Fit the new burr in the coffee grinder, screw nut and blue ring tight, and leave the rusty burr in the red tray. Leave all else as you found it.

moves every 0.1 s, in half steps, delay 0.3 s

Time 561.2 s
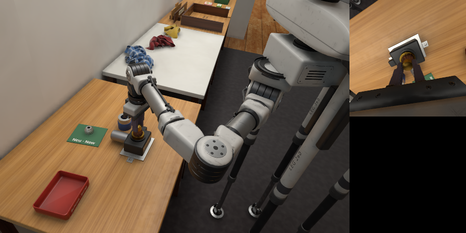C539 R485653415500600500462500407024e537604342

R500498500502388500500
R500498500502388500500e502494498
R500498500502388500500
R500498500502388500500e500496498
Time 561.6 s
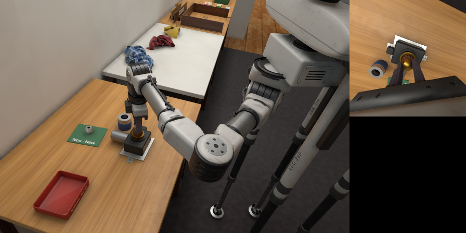C539 R485653415500600500549500413024e537603342

R500498500502390500500
R500498500502390500500e502492500
R498498500502388500500
R498498500500388500500e500492500
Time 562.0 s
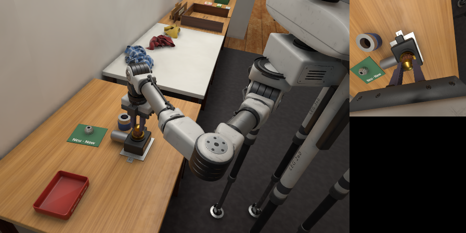C539 R485653415500600500597500477024e537602342

R498498500500388500500
R498498500500388500500e500492500
R498498500500390500500
R498498500500390500500e500490500
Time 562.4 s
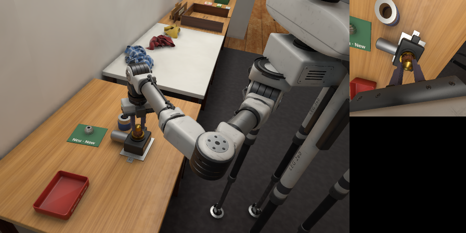C539 R485653415500600500584500555024e538601342

R498498500502388500500
R498498500502388500500e502486500
R498498500502388500500
R498498500502388500500
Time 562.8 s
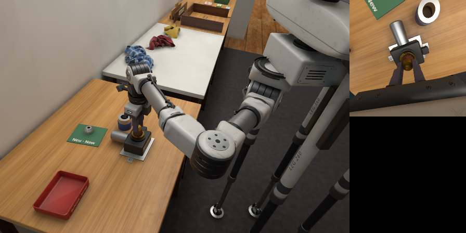C539 R485653415500600500527500596024e538600342

R498498500502390500500e500490502
R498498500502390500500
R498498500502388500500
R498498500502388500500e502488500
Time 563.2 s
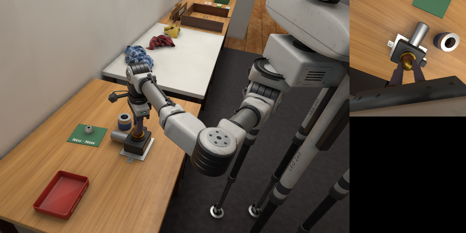C539 R485653415500600500448501585024e538598342

R498498500500392500510
R498498500500406500500
R498498500500426500500
R500500500500458500500
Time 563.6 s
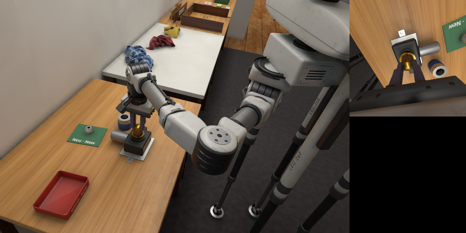C539 R485653415501600500402501521024e538596342

hold
hold
hold
hold
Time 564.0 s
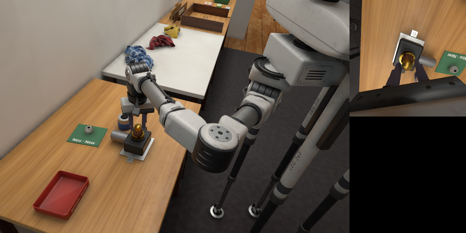C539 R485652415500600500405500468034e538595342

hold
R500500500500516500500e502494498
R500500500500536502500
R500500500500564502500
R500500500500590500500e500512498
